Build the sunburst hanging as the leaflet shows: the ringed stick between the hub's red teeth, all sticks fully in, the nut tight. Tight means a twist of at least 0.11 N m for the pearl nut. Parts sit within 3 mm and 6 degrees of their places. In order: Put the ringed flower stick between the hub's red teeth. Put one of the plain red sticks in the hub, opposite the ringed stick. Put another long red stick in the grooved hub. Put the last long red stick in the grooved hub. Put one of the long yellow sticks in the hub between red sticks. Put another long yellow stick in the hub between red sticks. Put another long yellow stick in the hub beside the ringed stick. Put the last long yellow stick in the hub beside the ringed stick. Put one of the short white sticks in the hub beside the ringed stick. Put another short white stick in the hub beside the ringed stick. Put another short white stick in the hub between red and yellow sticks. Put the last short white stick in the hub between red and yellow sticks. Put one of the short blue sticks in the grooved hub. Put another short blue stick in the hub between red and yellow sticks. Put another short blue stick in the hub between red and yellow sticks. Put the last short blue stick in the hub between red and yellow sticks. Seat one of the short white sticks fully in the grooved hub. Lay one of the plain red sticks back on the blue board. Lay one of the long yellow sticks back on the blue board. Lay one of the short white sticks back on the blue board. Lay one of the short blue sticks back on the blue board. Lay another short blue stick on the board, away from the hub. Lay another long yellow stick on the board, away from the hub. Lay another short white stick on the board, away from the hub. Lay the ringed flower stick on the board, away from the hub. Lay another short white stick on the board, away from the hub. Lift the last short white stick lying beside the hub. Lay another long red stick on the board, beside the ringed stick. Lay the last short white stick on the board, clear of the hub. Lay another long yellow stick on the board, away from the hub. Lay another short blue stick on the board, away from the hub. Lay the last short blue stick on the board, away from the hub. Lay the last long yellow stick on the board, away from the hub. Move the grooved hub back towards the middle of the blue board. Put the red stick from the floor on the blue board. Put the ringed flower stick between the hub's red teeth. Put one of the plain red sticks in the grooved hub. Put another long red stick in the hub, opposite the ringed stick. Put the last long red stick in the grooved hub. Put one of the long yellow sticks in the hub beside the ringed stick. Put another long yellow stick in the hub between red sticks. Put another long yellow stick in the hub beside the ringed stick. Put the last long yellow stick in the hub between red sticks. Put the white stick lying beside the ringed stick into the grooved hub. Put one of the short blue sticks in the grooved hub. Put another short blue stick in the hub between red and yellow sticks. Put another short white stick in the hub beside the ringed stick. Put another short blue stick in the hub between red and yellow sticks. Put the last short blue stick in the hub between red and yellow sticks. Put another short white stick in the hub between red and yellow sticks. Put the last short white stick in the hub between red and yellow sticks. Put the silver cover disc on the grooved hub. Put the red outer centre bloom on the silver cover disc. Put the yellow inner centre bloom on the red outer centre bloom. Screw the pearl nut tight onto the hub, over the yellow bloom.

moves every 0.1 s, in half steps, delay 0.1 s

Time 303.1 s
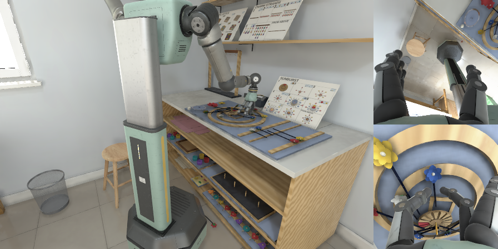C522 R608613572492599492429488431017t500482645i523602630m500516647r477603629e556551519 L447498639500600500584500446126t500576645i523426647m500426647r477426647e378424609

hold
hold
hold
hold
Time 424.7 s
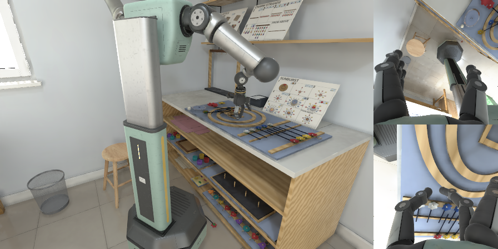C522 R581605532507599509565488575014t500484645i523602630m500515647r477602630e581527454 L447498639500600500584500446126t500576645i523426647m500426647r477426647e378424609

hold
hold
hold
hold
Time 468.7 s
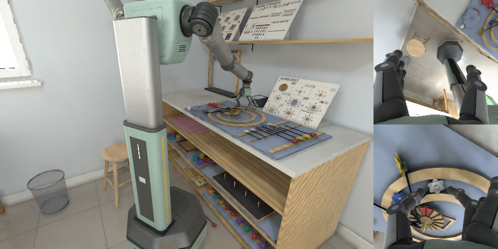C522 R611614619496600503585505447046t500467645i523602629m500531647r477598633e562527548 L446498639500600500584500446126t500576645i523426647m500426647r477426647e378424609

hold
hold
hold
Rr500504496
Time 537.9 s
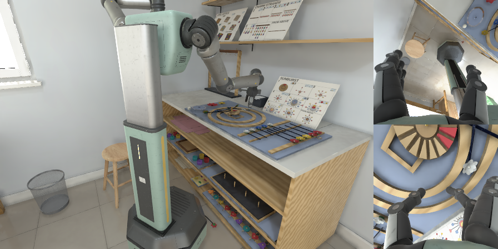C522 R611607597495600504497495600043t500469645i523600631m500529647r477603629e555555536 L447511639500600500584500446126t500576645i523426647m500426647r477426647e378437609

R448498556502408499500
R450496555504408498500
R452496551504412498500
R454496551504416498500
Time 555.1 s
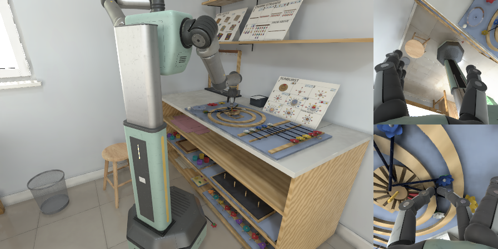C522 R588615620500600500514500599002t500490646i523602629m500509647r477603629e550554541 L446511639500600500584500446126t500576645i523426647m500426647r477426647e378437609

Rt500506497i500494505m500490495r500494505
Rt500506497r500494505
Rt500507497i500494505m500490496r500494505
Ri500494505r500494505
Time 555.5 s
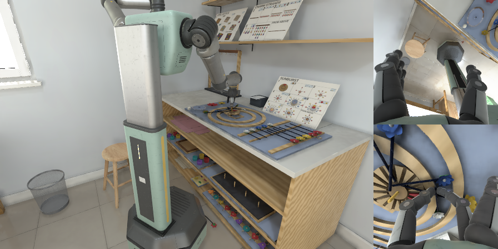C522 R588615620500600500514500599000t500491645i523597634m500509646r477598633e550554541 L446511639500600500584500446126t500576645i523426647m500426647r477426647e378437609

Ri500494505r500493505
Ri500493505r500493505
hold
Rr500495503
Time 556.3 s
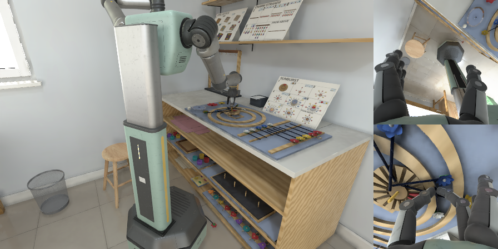C522 R588615620500600500514500599000t500491645i523587641m500509646r477586642e550554541 L446511639500600500584500446126t500576645i523426647m500426647r477426647e378437609

Rr500499500
hold
Ri500498501
Ri500497501r500497501
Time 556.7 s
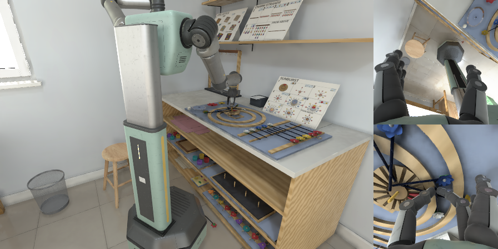C522 R588615620500600500514500599000t500491645i523584643m500509646r477584642e550554541 L446511639500600500584500446126t500576645i523426647m500426647r477426647e378437609

hold
Ri500497501r500495502
Ri500497501r500495502
hold
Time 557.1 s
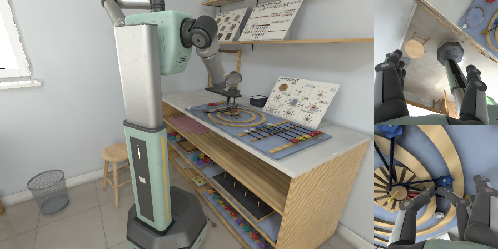C522 R588615620500600500514500599000t500491645i523580644m500509646r477580644e550554541 L446511639500600500584500446126t500576645i523426647m500426647r477426647e378437609

hold
hold
R498496496501500497500
R498496496500500496500
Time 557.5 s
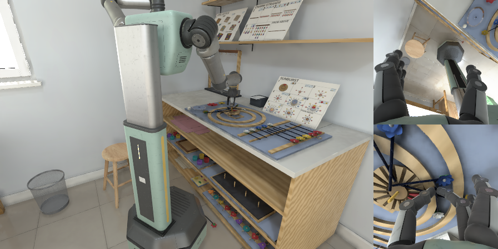C522 R588615620501600500514500599000t500491645i523578645m500509646r477577645e549554540 L446511639500600500584500446126t500576645i523426647m500426647r477426647e378437609

R500494496500500491500
R501492497501500488500
R500490496499500485500
R500486496500500482500
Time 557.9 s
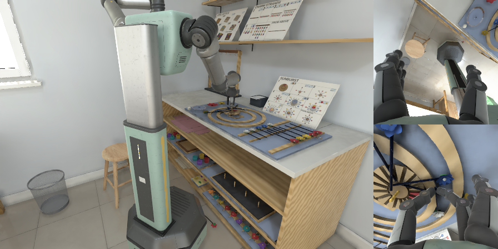C522 R588614620509600500514499599000t500491645i523578645m500509646r477577645e549556538 L446511639500600500584500446126t500576645i523426647m500426647r477426647e378437609

R501486497502500481500
R500488496499500480500
R500488496500500482500
R499488498501500484500
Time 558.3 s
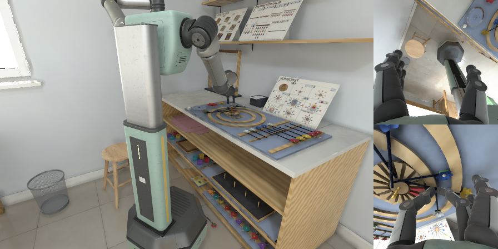C522 R588612620522598499514497599000t500491645i523578645m500509646r477577645e551558534 L446511639500600500584500446126t500576645i523426647m500426647r477426647e378437609

hold
hold
hold
R501498497500500500500
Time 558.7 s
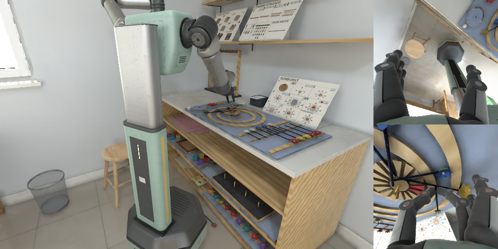C522 R588611620527596500514496599000t500491645i523578645m500509646r477577645e552558533 L446511639500600500584500446126t500576645i523426647m500426647r477426647e378437609

hold
hold
hold
hold
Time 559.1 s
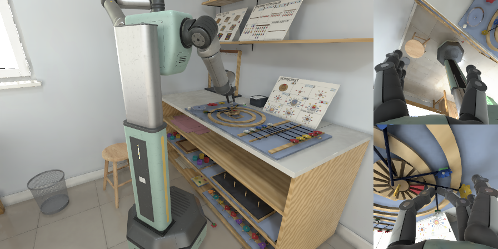C522 R588610620528596499514497599000t500491645i523578645m500509646r477577645e552558534 L446511639500600500584500446126t500576645i523426647m500426647r477426647e378437609

hold
hold
hold
hold
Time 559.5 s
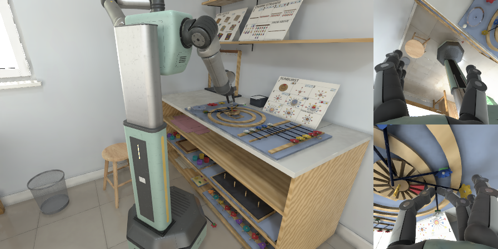C522 R588610620528596499514497599000t500491645i523578645m500509646r477577645e552558534 L446511639500600500584500446126t500576645i523426647m500426647r477426647e378437609

hold
hold
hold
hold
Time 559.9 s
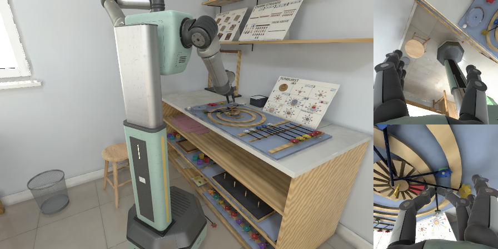C522 R588610620528596499514497599000t500491645i523578645m500509646r477577645e552558534 L446511639500600500584500446126t500576645i523426647m500426647r477426647e378437609

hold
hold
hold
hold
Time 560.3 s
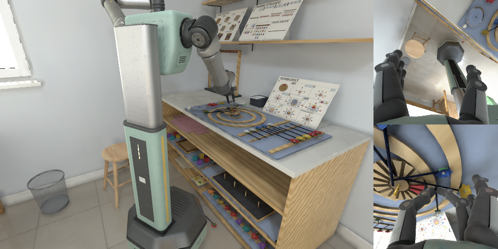C522 R588610620528596499514497599000t500491645i523578645m500509646r477577645e552558534 L446511639500600500584500446126t500576645i523426647m500426647r477426647e378437609

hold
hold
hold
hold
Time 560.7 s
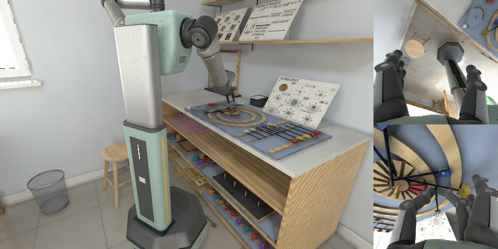C522 R588610620528596499514497599000t500491645i523578645m500509646r477577645e552558534 L446511639500600500584500446126t500576645i523426647m500426647r477426647e378437609

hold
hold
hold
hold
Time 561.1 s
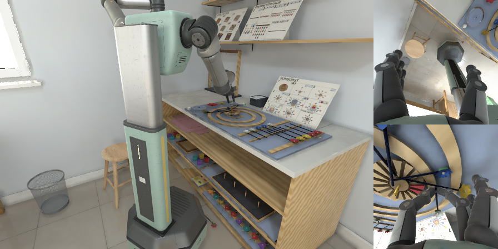C522 R588610620528596499514497599000t500491645i523578645m500509646r477577645e552558534 L446511639500600500584500446126t500576645i523426647m500426647r477426647e378437609

Rm500489495
hold
hold
hold
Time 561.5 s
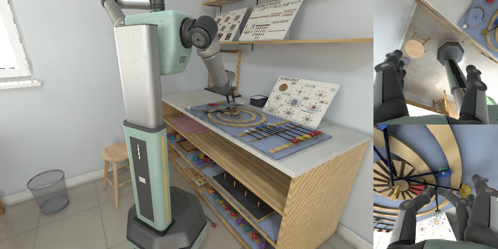C522 R588610620528596499514497599000t500491645i523578645m500508646r477577645e552558534 L446511639500600500584500446126t500576645i523426647m500426647r477426647e378437609

hold
hold
hold
hold
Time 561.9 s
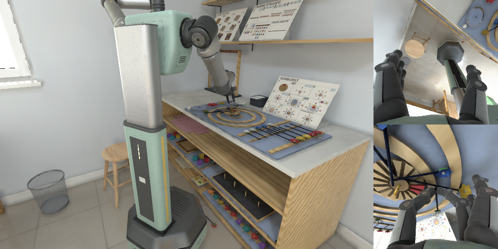C522 R588610620528596499514497599000t500491645i523578645m500508646r477577645e552558534 L446511639500600500584500446126t500576645i523426647m500426647r477426647e378437609

hold
hold
hold
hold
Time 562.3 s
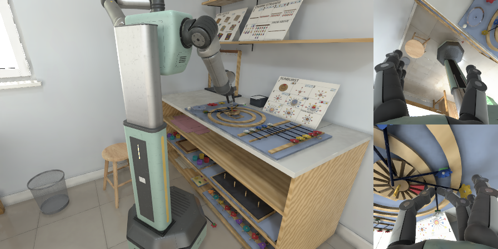C522 R588610620528596499514497599000t500491645i523578645m500508646r477577645e552558534 L446511639500600500584500446126t500576645i523426647m500426647r477426647e378437609

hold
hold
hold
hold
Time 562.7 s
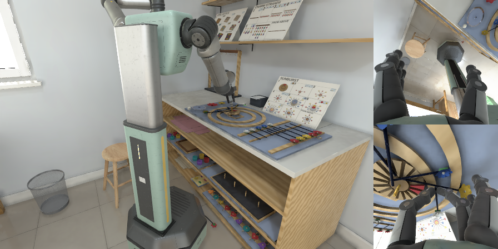C522 R588610620528596499514497599000t500491645i523578645m500508646r477577645e552558534 L446511639500600500584500446126t500576645i523426647m500426647r477426647e378437609

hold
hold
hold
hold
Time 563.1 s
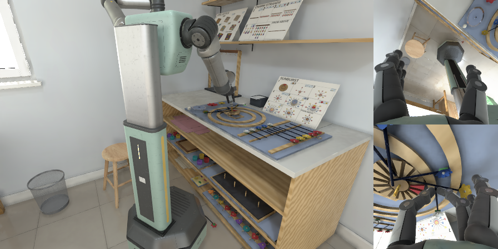C522 R588610620528596499514497599000t500491645i523578645m500508646r477577645e552558534 L446511639500600500584500446126t500576645i523426647m500426647r477426647e378437609

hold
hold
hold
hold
